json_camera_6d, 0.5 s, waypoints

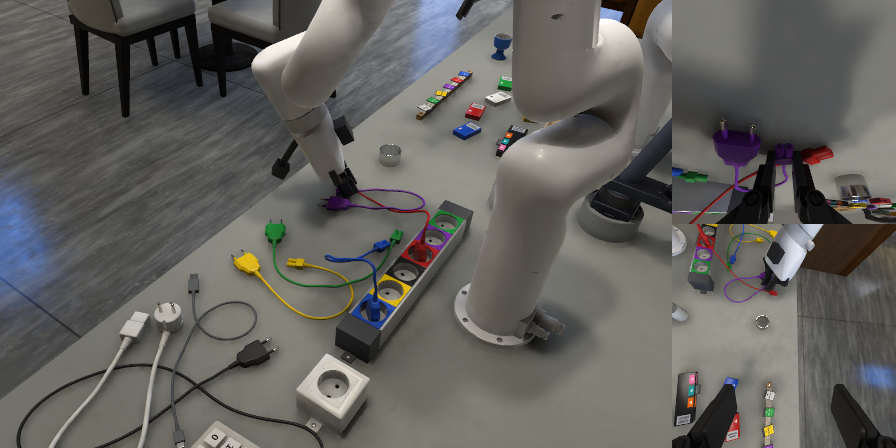R 202 -433 1043, -48 83 30, -80 -55 23, 89. L 17 -81 1006, 43 66 62, -8 -65 75, 17. Camera 627, 4 -76 -65
{"right": {"position": [0.202, -0.433, 1.043], "rotation": [-0.361, 0.133, -0.923, -0.802, -0.549, 0.234], "gripper": 0.089}, "left": {"position": [0.017, -0.081, 1.006], "rotation": [-0.898, 0.373, 0.234, -0.076, -0.655, 0.752], "gripper": 0.017}}

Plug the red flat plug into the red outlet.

{"right": {"position": [0.202, -0.433, 1.043], "rotation": [-0.361, 0.133, -0.923, -0.802, -0.549, 0.234], "gripper": 0.089}, "left": {"position": [0.009, -0.090, 1.016], "rotation": [-0.880, 0.209, 0.427, 0.211, -0.632, 0.746], "gripper": 0.009}}
